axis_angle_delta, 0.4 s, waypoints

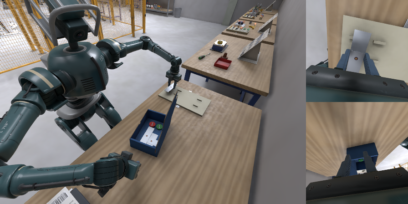R 469 -233 133, -1 56 -83, -100 -5 -2, 34. L 407 458 57, -2 1 -100, 98 -22 -2, 38. Base. Camera 632 -442 697, -29 69 -67, 90 43 5

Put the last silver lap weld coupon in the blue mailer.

right position: 0.0 0.0 0.0
left position: 0.1 -5.9 5.8; rotation: 0.04 0.02 1.00 1.8; gripper: 2.8
base: 0.0 0.0 0.0
